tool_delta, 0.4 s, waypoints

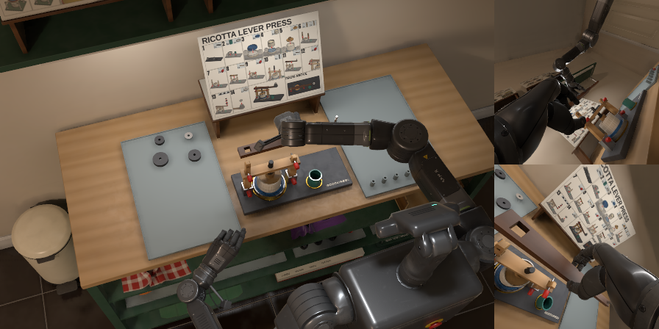R 142 1432 957, 25 96 8, -31 0 95, 27, tips 16 25 124, 25 67 125, 7 67 125, -10 43 56, -22 42 51. L -8 1540 674, 38 35 86, -47 87 -14, 16, tips 15 -25 124, 15 -69 126, 7 -44 74, -10 -40 66, -22 -39 59. Base. Camera 1708, 1 86 51, 100 -1 0

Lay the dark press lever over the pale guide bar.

R496505503501501500485t505540482i497479492m498480491r500500500l500500500 L499499505500500500499t500500500i499500500m500500500r500500500l500500500 B483510500
